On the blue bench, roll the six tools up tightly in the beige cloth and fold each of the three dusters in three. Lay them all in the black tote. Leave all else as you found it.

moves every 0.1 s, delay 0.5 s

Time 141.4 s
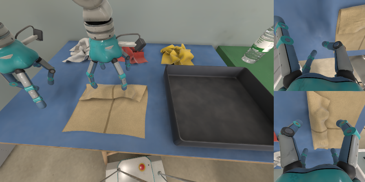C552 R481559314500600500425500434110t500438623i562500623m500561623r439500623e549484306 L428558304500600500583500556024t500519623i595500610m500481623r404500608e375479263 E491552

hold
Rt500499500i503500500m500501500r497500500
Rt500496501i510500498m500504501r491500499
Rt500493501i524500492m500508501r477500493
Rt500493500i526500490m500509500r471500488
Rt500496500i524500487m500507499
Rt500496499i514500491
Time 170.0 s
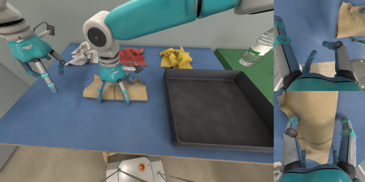C551 R482580313500600500424500435126t500427623i573500623m500573623r427500623e545498293 L430558311501600500583500556026t500520623i596500609m500480623r404500609e382479264 E491552

hold
Rt500503499i497500499m500496499r504500499
Rt500503500i497500500m500496500r504500500
Rt500503500i496500500m500496500r504500500
Rt500503500i496500500m500495500r505500500
Rt500503500i496500500
Rt500503500i496500500m500496500r504500500
Rt500503500i496500500m500496500r505500500
Rt500503500i496500500m500495500r505500500
Rt500503500i496500500r505500500
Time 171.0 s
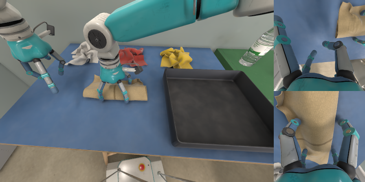C551 R482580313500600500424500435111t500437623i562500624m500561623r439500623e545498293 L430558311501600500583500556026t500520623i596500609m500480623r404500609e382479264 E491552

Rt500503500i496500500m500495500r505500500
Rt500503500i496500500m500495500r505500500
Rt500504500i496500500m500495500r505500500
Rt500504500i496500500m500495500r505500500
Rt500504500i496500500m500495500r505500500
Rt500504500i496500500m500495500r505500500
Rt500504500i496500500m500495500r505500500
